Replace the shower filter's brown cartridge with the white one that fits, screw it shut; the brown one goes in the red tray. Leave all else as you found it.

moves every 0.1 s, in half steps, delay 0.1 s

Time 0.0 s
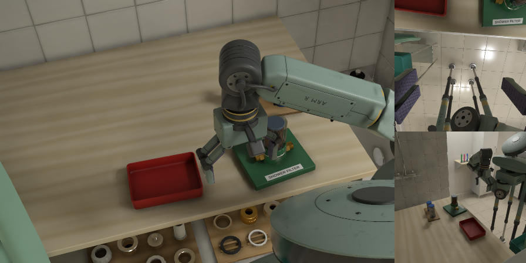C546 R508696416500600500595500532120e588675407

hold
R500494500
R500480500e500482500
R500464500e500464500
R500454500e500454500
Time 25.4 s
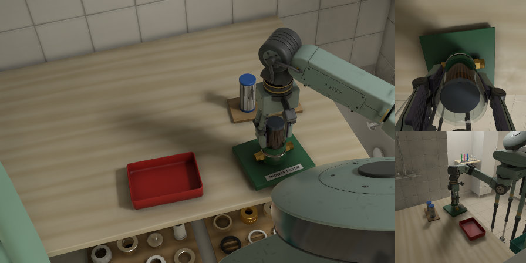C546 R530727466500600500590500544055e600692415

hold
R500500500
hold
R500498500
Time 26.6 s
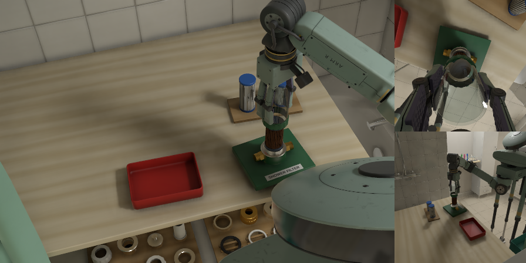C546 R530704466500600500580500561055e594680415

hold
R500500500
R502498500
R520484512500508500500
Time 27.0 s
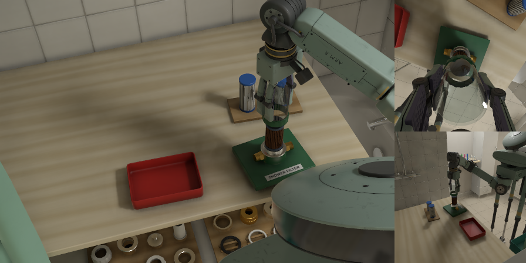C546 R530703466500600500580500561055e594680415

R542474526500516500500
R568490541500524500500
R582520550500526500500
R584550552500528500500
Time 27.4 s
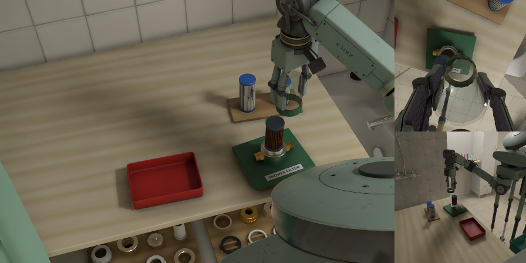C546 R543702474500600499588501548055e596681413

R577566547500530500500
R564584538502532498500
R547594529502530498500e529536485
R529602520500526500500e524516480
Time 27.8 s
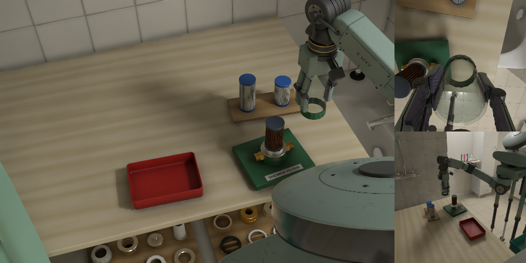C546 R557719482500600500596500527055e603689411

R520604512500526500500e524520480
R509592504502520500500e520530490
R504574501502514500500
R500546500
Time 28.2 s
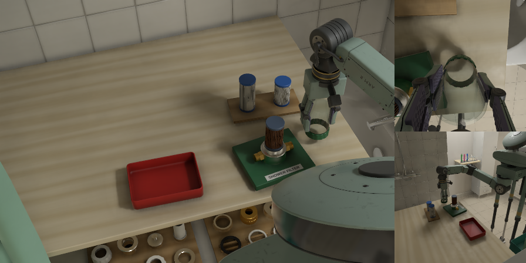C546 R559739484500600500599500513055e607694408

R500524500
R500508500
hold
hold
R500504500500500500514
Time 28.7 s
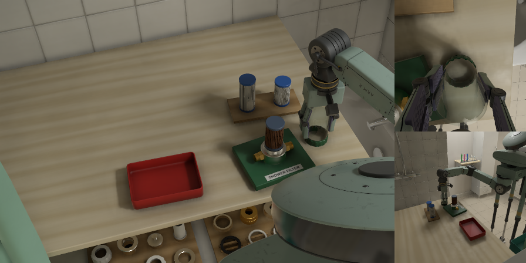C546 R559741484500600500599500512055e607695408

hold
hold
hold
hold
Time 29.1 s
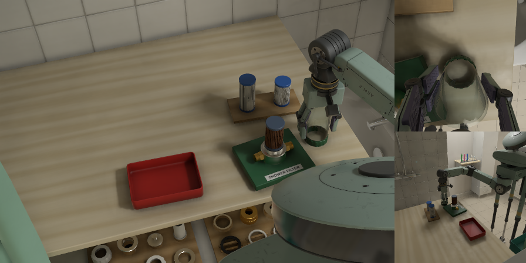C546 R559742484500600500599500512069e607696408

hold
R500484500500500500497
R500456500
R500428500
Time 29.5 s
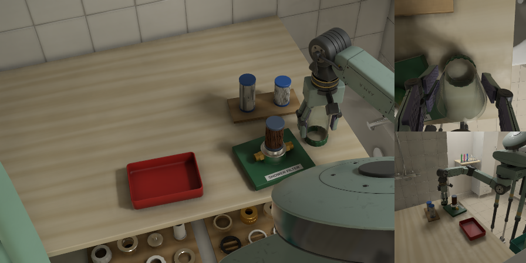C546 R559738484500600500599500512066e606694408

R500412500
R487408492
R467420480
R447434468
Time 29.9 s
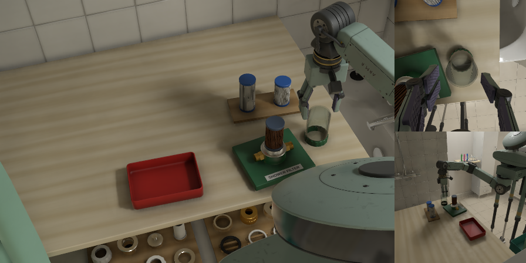C546 R556720482500600501599500512066e603685408

R432454459
R421470453
R418482450e481474505
R421490453e483478505
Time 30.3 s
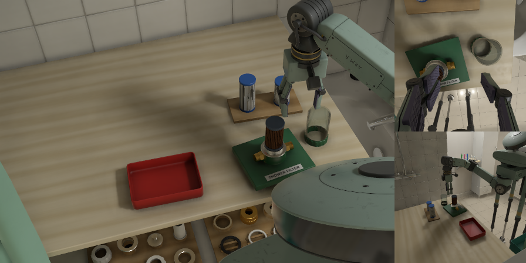C546 R541712472500600501599500512066e599679409

R430494459e482482507
R451496470
R476498485
hold
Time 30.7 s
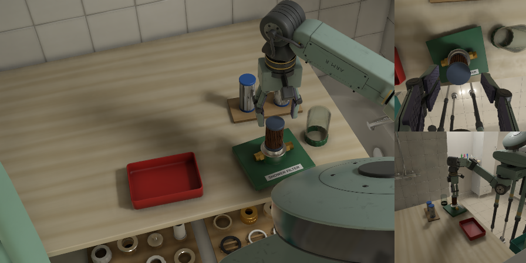C546 R530711466500600501599500512066e596676410

hold
hold
hold
R500528500
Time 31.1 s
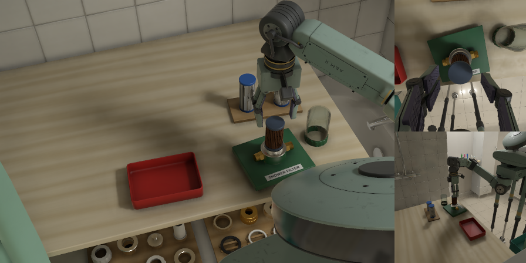C546 R530711466500600500599500512066e596676410

R500558500
R502572502
R502564500498500502489
R500550500
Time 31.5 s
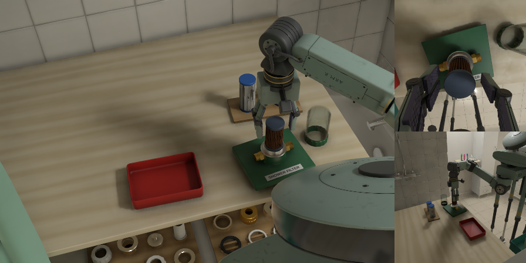C546 R530724466500600500599500512065e599683411

R500534500500500500500
hold
R500504500
hold
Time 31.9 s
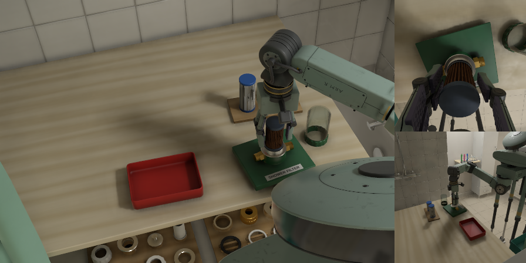C546 R530729466500600500599500512055e600685411

R500500500500500500460
R500500500500500500460
R500500500500500500460
R500500500500500500460
R500500500500500500490
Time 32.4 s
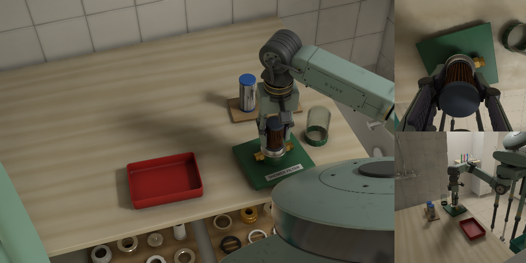C546 R530729466500600500599500512043e600685411

R500500500500500500490
R500500500500500500490
hold
R500494500
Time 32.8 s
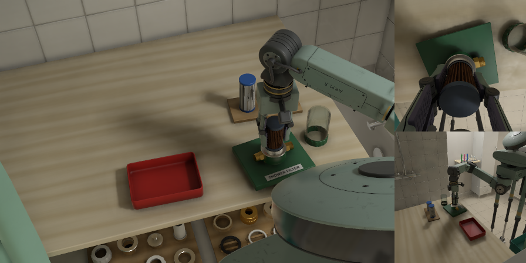C546 R530729466500600500599500512042e600685411

R500486500
R500472500
R500456500
R493440497e484466497
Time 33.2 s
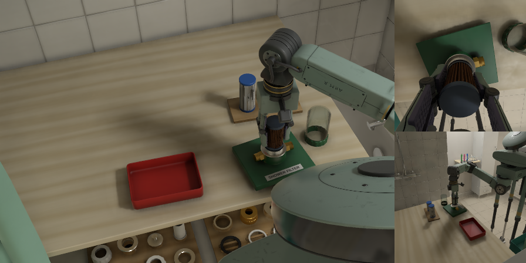C546 R530726466500600499599500512042e599683411

R481424494e474456499
R453432489
R422472481
R401506475
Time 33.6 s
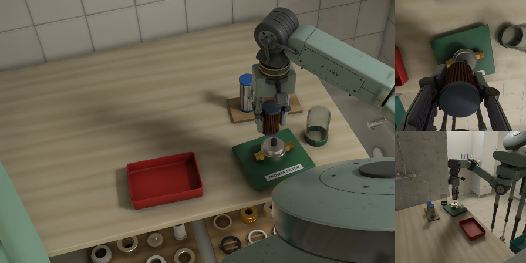C546 R523713465500600500599500512042e592675413

R395520474e446504549
R395520476e441518556
R395522476
R397520477
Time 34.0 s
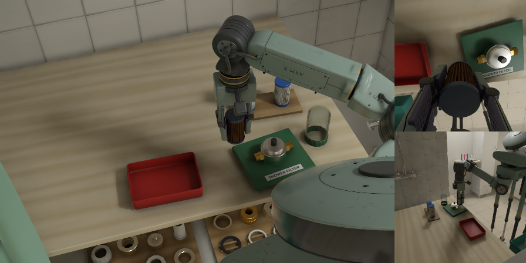C546 R501717459500600500599500512042e579677424

R395518474
R395520474e421510542
R395520474e416524545
R402520478
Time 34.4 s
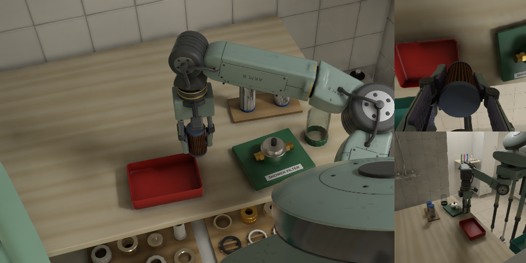C546 R480721454500600500599500512042e563678433

R410516479
R438512484
R473504493
hold
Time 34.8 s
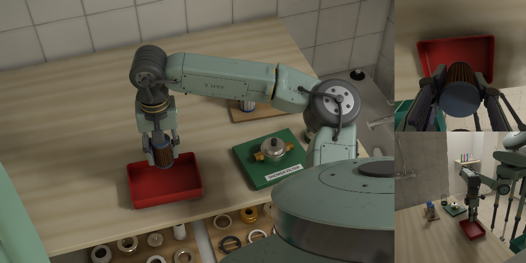C546 R463724450500600500599500512042e551679436

R502498500
hold
R500514500
R500538500
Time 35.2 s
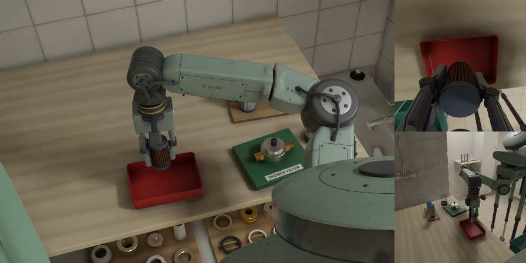C546 R463724450500600500599500512042e551680436

R500560500
R500572500
R500566500
R500550500
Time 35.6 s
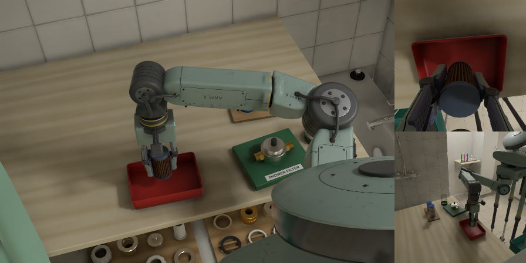C546 R463737450500600500599500512042e553686438

R502532500
R502518500
R500510500
hold
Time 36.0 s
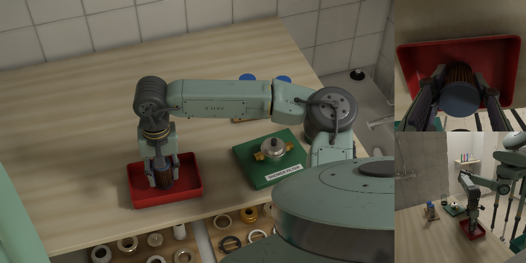C546 R463743450500600500599500512042e553688439

hold
R500502500500500500513
hold
hold
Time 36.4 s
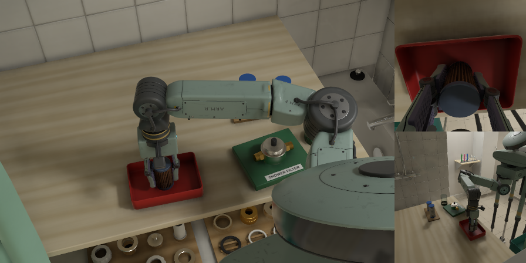C546 R463743450500600500599500512044e553688439

hold
R500500500
hold
R500482500
